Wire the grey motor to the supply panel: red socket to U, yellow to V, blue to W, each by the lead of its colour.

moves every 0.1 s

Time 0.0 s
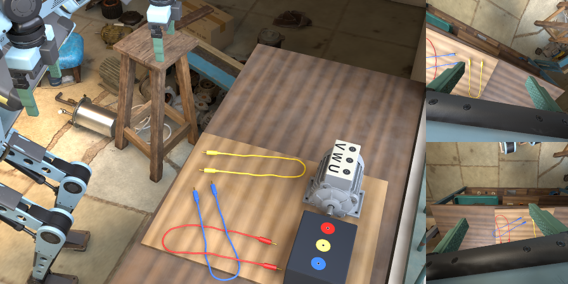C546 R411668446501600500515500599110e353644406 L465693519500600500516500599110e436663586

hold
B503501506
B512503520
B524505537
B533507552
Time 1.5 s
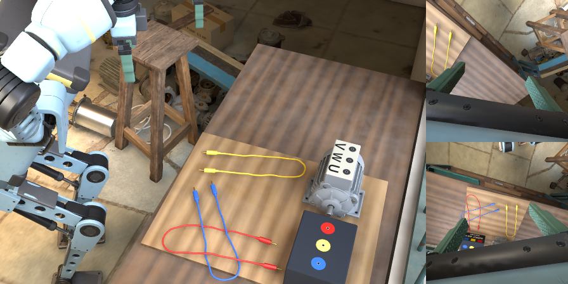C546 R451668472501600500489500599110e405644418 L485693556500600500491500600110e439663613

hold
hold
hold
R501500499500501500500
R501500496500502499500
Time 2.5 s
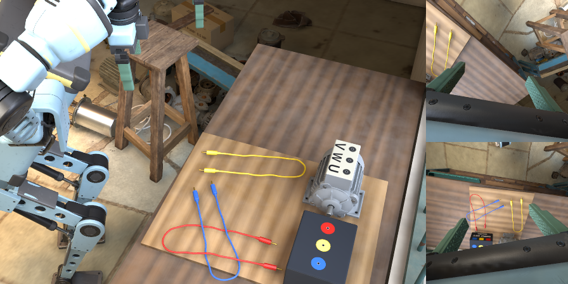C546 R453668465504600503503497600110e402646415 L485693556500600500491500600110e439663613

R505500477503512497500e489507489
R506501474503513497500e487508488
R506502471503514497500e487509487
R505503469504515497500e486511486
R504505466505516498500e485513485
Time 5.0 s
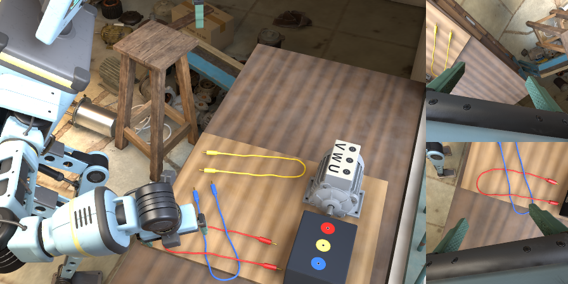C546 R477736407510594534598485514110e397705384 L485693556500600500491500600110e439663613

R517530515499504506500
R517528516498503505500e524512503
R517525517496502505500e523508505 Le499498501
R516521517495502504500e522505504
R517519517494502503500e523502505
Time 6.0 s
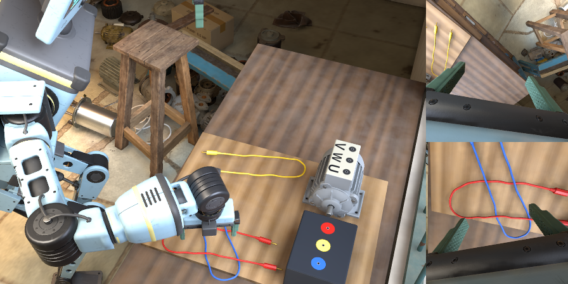C546 R493756422500599517600499508110e420710390 L485692556500600500491500600110e439663613

R509507507494501501500e514493506
R509505505494501500500e513494506
R508504505494501500500e512496506
R507503504495501500500e510495505
R506502503495500499500e507495504
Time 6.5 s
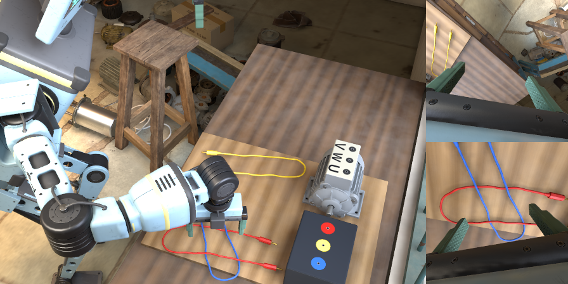C546 R498759425499600505600500506110e426706393 L485693556500600500491500600110e439663613

R504501502496500499500e506495503
R503501501497500500500
R503501500498501500500
hold
R501500501499500500500
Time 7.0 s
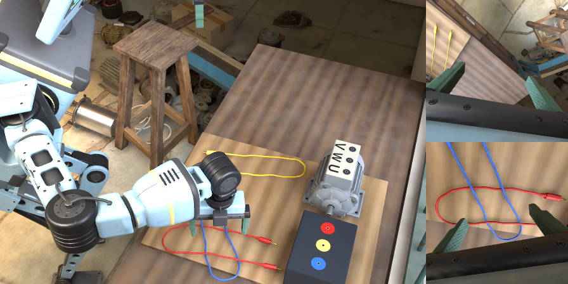C546 R499760426500600501600500505110e429705394 L485693556500600500491500600110e439663613

hold
R500500500
hold
hold
R499508499500497500497
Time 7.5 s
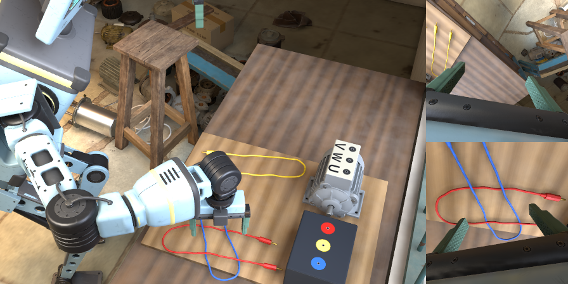C546 R500760426500600500600500506109e429705395 L485693556500600500491500600110e439663613

R499516498500494500500
R499521498500494500497
R500521499500495500500
R500517500500497500497
R500511500
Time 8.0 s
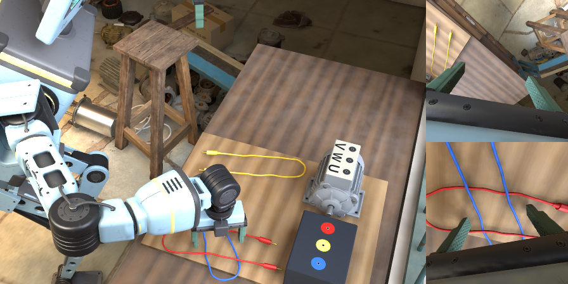C546 R499769425500600500599500514101e429708394 L485693556500600500491500600110e439663613

R500505500500500500497
hold
R500500500500500500497
hold
R500500500500500500497
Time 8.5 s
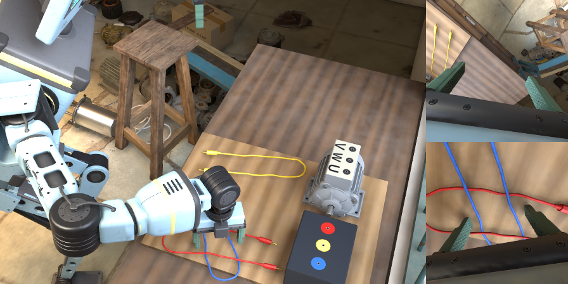C546 R499771425500600500599500515092e429708395 L485693556500600500491500600110e439663613

hold
R500500500500500500497
hold
R500500500500500500497
hold
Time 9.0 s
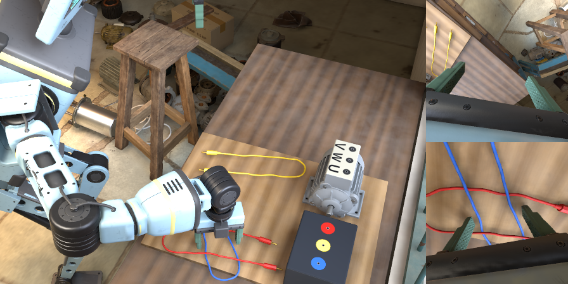C546 R499771425500600500599500515086e429708395 L485693556500600500491500600110e439663613

R500500500500500500497
hold
R500500500500500500497
hold
R500500500500500500497
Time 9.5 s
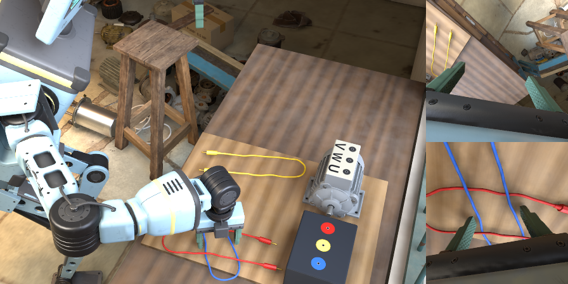C546 R499771425500600500599500515080e429708395 L485693556500600500491500600110e439663613

hold
R500500500500500500497
hold
R500500500500500500497
hold
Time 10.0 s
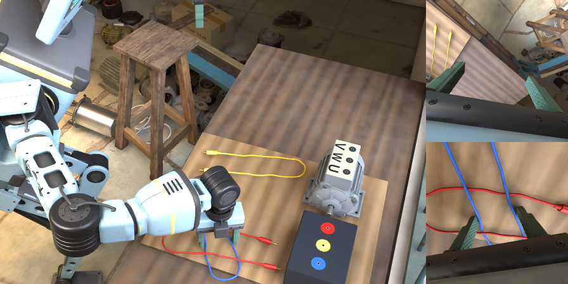C546 R499771425500600500599500515071e429708395 L485693556500600500491500600110e439663613

R500500500500500500497
hold
R500500500500500500497
hold
R500500500500500500497
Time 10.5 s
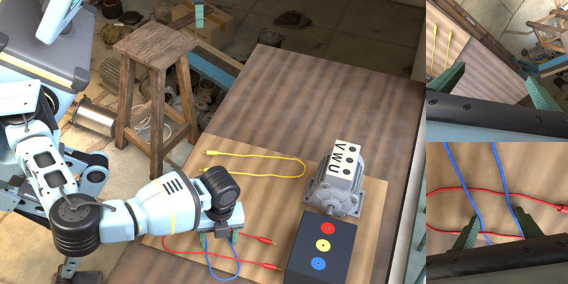C546 R499771425500600500599500515065e429708395 L485693556500600500491500600110e439663613

hold
R500500500500500500497
hold
R500500500500500500497
hold
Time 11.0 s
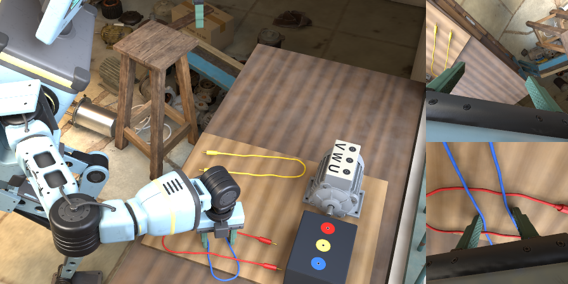C546 R499771425500600500599500515056e429708395 L485693556500600500491500600110e439663613

R500500500500500500497
hold
R500500500500500500497
hold
R500500500500500500497
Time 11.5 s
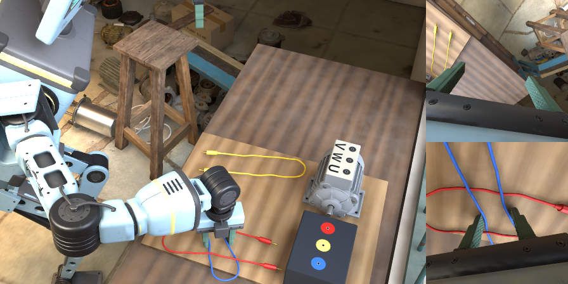C546 R499771425500600500599500515047e429708395 L485693556500600500491500600110e439663613

hold
R500500500500500500497
hold
R500500500500500500497
hold
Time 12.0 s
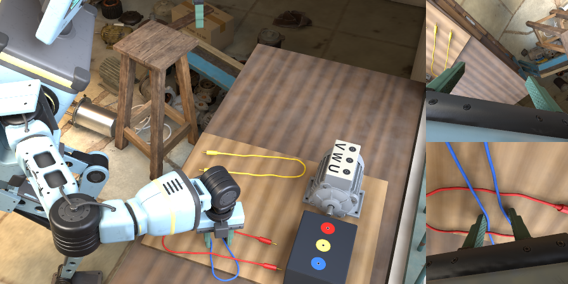C546 R499771425500600500599500515041e429708395 L485693556500600500491500600110e439663613

R500500500500500500497
hold
R500500500500500500497
hold
R500500500500500500497
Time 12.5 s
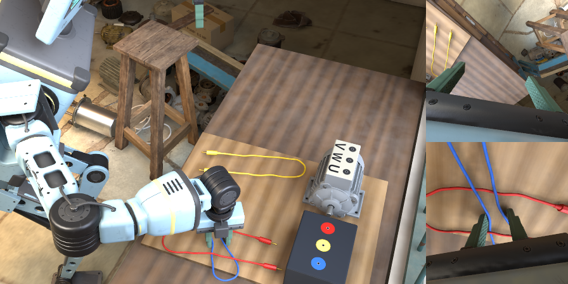C546 R499771425500600500599500515032e429708395 L485693556500600500491500600110e439663613

hold
R500500500500500500497
hold
R500500500500500500497
hold
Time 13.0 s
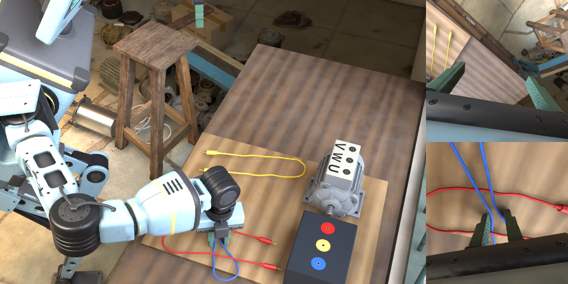C546 R499771425500600500599500515026e429708395 L485693556500600500491500600110e439663613

R500500500500500500497
hold
R500500500500500500497
hold
R500500500500500500497
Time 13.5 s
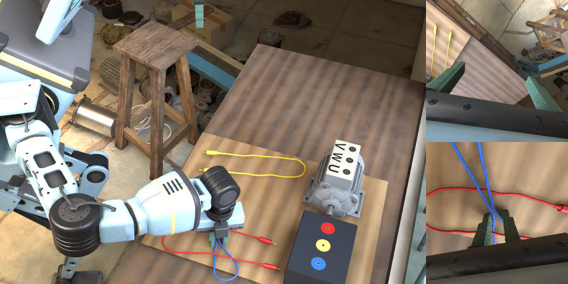C546 R499771425500600500599500515017e429708395 L485693556500600500491500600110e439663613

hold
R500500500500500500497
hold
R500500500500500500497
R500500500500500500493
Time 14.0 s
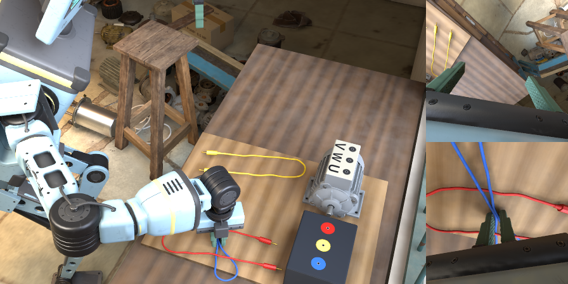C546 R499771425500600500599500515007e429708395 L485693556500600500491500600110e439663613

R500500500500500500494
hold
hold
R500498501501500500500
R500495503503500500500
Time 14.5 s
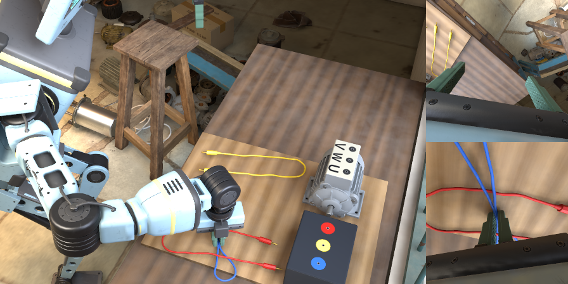C546 R499770426499600501599501515006e429708395 L485693556500600500491500600110e439663613

R501490506507500500500
R502486510512500501500
R504484513515499502500
R505485515514496502500
R505486516513493502500e509496505
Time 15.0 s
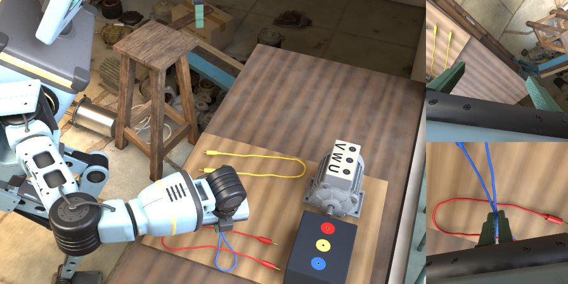C546 R501763432495597523598500519006e429708395 L485693556500600500491500600110e439663613

R506485518513492502500
R507485518512492502500
R508486520510491503500
R508487518506492502500
R506490514503494501500
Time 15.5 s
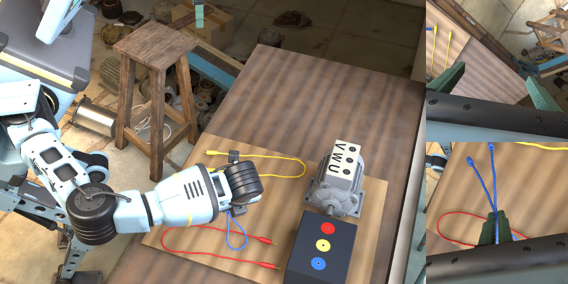C546 R504755442486591538594500534006e437706400 L485693556500600500491500600110e439663613

R503494508501497500500
hold
hold
hold
R505498502497498499500
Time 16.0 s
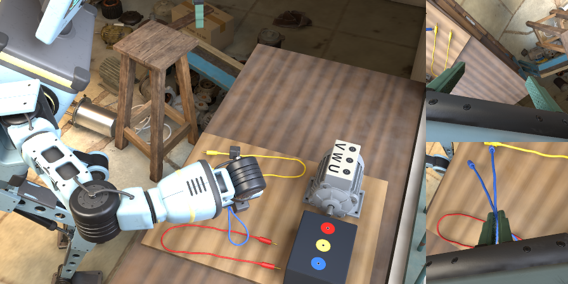C546 R505754443485591538594500535006e438706401 L485693556500600500491500600110e439663613

R510495504494494497500
R514494506491488495500
R516496506488482494500
R517498506487479493500
R516499505487477491490e515489516
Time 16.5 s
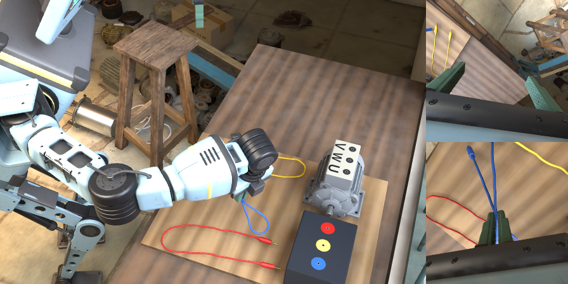C546 R513752447488598515579500561006e447703409 L485693556500600500491500600110e439663613

R515502504489476490500
R514504505491474490500
R514508504494471492500
R515511504497469495500
R514517504499469497500
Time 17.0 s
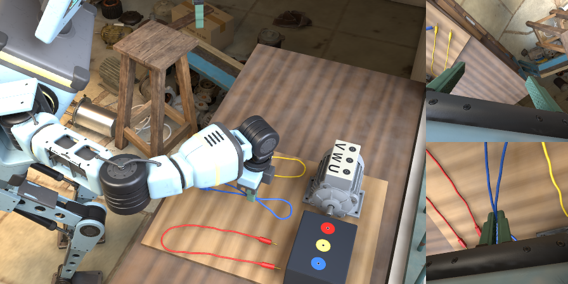C546 R521756449499600500536500593004e451702415 L485693556500600500491500600110e439663613

R513523504500472499500
R509528503500482500500
R505529501
R502523500
R501514500501500499526
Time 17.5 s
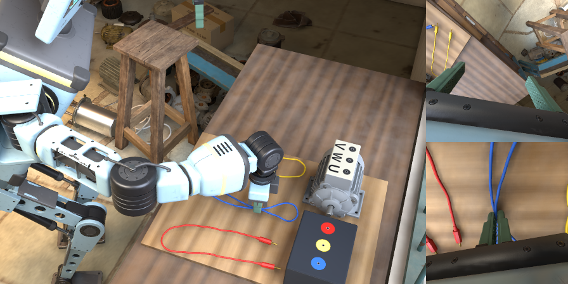C546 R525769450500600500516500599006e455708419 L485693556500600500491500600110e439663613

R500506500
R499501500500500500500
R500500500
R500500500
hold
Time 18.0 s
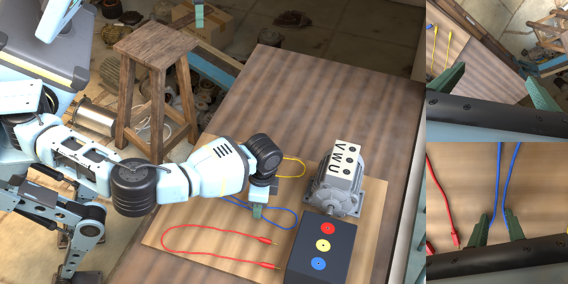C546 R525770450500600500516500599030e455709418 L485693556500600500491500600110e439663613

hold
hold
R501490497
R501480492
R502474479500503500500
R504474466500506500500e494486493
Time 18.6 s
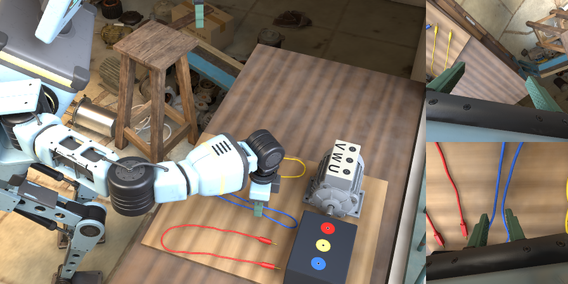C546 R525763446500600500517500598030e453706417 L485693556500600500491500600110e439663613

R505481458500510500500
R505490456500512500500
R503498469500511500500
R502502484500509500500
R501503494
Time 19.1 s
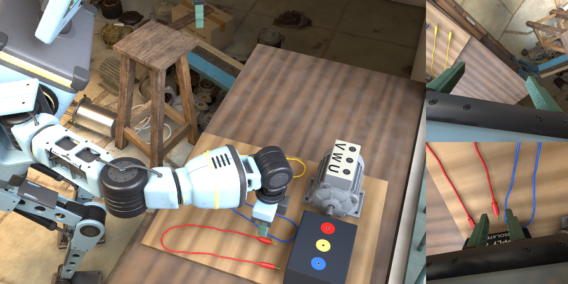C546 R527758428500600500536500593030e451704414 L485693556500600500491500600110e439663613

hold
hold
hold
R500508499500500500490
R499517498
R499522498
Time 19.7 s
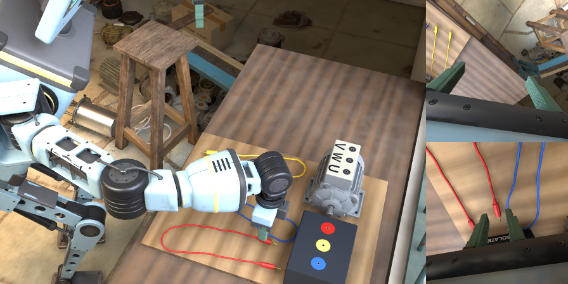C546 R527762427500600500536500593030e451705414 L485693556500600500491500600110e439663613

R500522499
R500518500
R500512500
hold
R500501500
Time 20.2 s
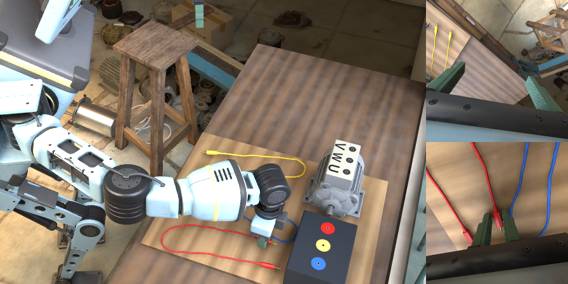C546 R527770427500600500536500593020e451709414 L485693556500600500491500600110e439663613

R500500500500500500480
hold
hold
hold
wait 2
R501491504
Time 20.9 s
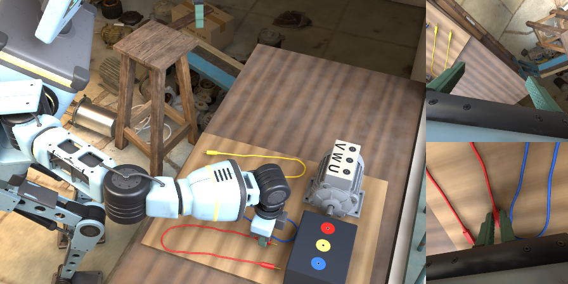C546 R527770427500600500536500593011e451709414 L485693556500600500491500600110e439663613

R502482508500502499500
R504473512499511495500
R505469513499523491500
R505473512501534486500
R506481509505540482500
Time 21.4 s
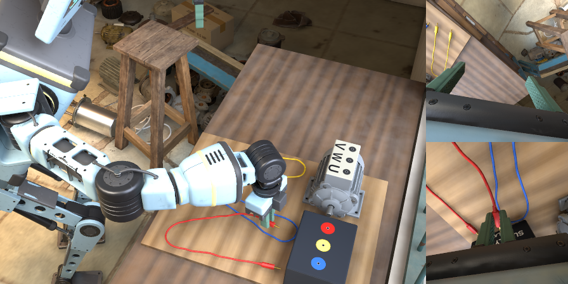C546 R529757433513599498563493577011e448704411 L485693556500600500491500600110e439663613

R506485507509542481500e479495480
R506485507513541481500
R506485509518538482500
R506484509522537483500
R505484509525535484500
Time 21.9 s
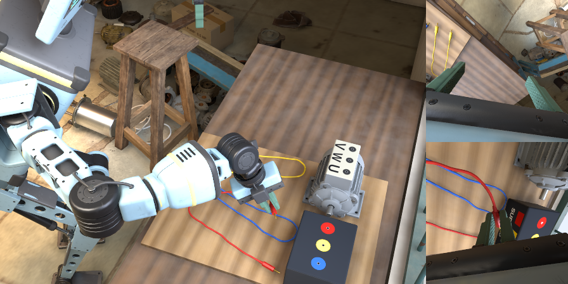C546 R532748437545589503589454508011e438703401 L485692556500600500491500600110e439663613

R506484510529532485500
R505484511532528487500
R505483511535525488500
R505483512537522490500e484504490
R505482512539519493500
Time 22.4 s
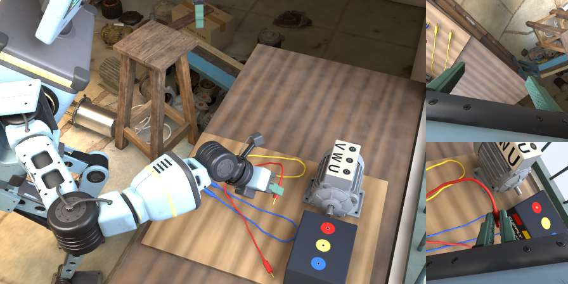C546 R535740442568570520566453442011e429707394 L485693556500600500491500600110e439663613

R504481513540515495500
R504483513540511497500
R504482515541506499500
R504481515541503500500
R504482514536501501500
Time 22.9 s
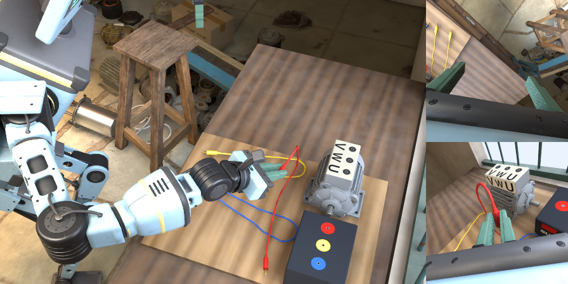C546 R537729451578538551548516414011e424711392 L485693556500600500491500600110e439663613

R503483513531498502500
R504483515531497502500
R506481518533497502500
R508481518532499502500
R509487514521505501500
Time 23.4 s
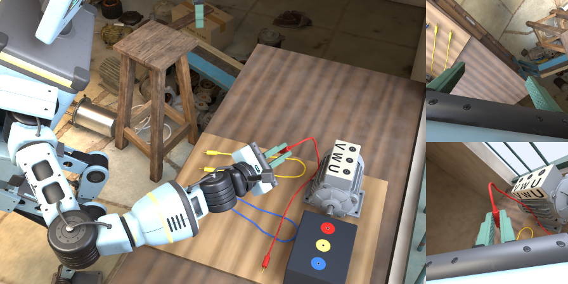C546 R540719459574505567549564441011e427722394 L485693556500600500491500600110e439663613

R510492509509510500500
R509493508504512499500
R508495507503513498500
R506498503499513499500e506472501
R505500499495512500500e507473503
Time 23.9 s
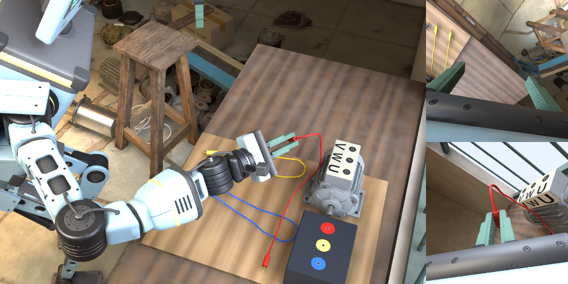C546 R544716463586498551538570439011e431713396 L485693556500600500491500600110e439663613

R505502498493511500500
R505502499493511500500
R505503499492512501500e509489506
R507502498486516502500e514483510
R508504496479521504500
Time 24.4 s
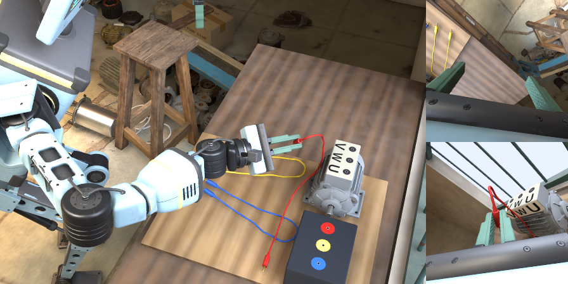C546 R548717462596505527519557420011e435704399 L485693556500600500491500600110e439663613

R508503494474523506500
R506505494472522509500
R506504494473518510500
R505503494476514511500e520487524
R503503496482510509500
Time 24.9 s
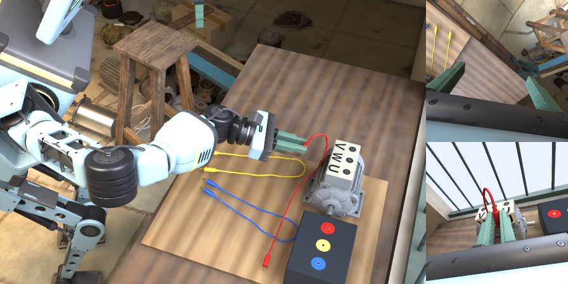C546 R551719459596522484481512402011e447691412 L485693556500600500491500600110e439663613

R501502498489506507500
R501500499495503503500
hold
hold
R508500497500500498500
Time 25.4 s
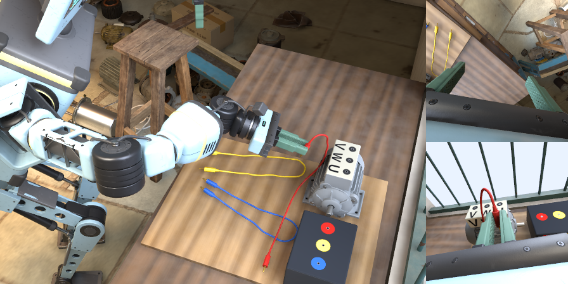C546 R552719458594526476475500403011e449689416 L485693556500600500491500600110e439663613

R517500494499500495500
R526500492497499491500
R532499491497499488500
R533499490497500487500
R530499491496500487500
